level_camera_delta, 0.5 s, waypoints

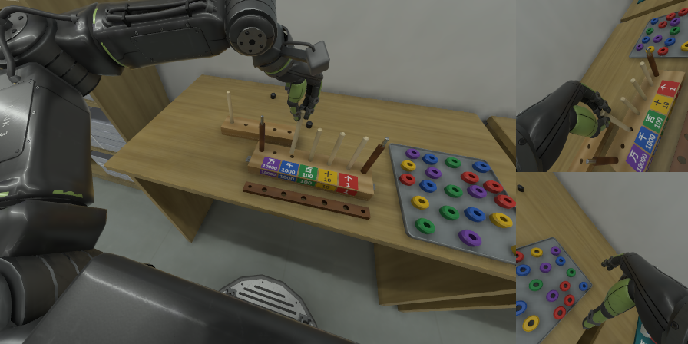R 626 210 275, 0 100 1, -6 -1 100, 96, tips 15 -12 123, 23 106 124, 6 106 125, -10 40 66, -21 39 60. L 97 247 367, 8 100 5, -78 9 -62, 1, tips 15 -38 124, 25 -56 126, 7 -50 125, -10 -43 56, -22 -42 51. Base. Camera 1223, 0 78 62, 100 0 0

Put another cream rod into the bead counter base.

R500500500t500500500i499500500m499500500r500500501l500500500 L497512500501500495499t502491497i497509497m500500500r500500500l500500501
